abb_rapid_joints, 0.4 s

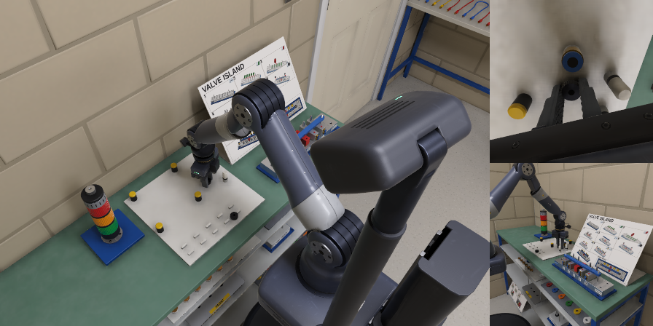R joints 0 52 82 -1 46 -23, 552 -1 823, 0 -1 -100, 39 -92 1, 23. Torso joints 498. Base. Camera -132 506 1904, 46 -46 -76, -71 -71 0
MoveAbsJ [0.0,51.9,81.7,-0.6,46.1,-22.8], vmax, fine, tool0;
g_MoveTo 23.2;
Set_torso [497.6];
Set_base [0.0,0.0,0.0];

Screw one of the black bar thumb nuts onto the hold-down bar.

MoveAbsJ [0.0,49.5,81.7,-0.6,48.6,-22.8], vmax, fine, tool0;
g_MoveTo 0.4;
Set_base [0.0,-0.1,0.0];
